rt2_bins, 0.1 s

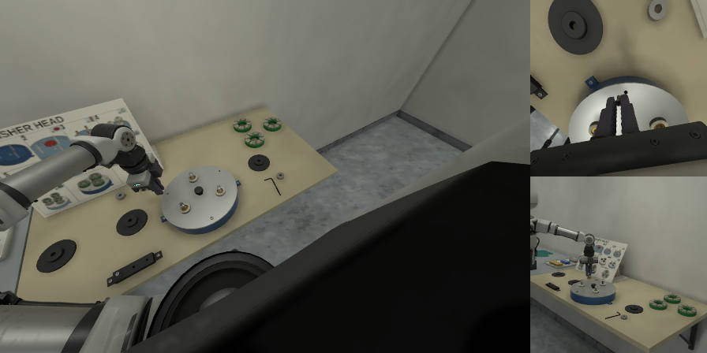R 700 126 100, 0 -1 -100, 96 -30 0, 8. Base. Camera 236 -35 603, 54 -29 -79, -47 -88 0

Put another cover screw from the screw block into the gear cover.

0 129 127 126 128 128 133 254 128 128 128
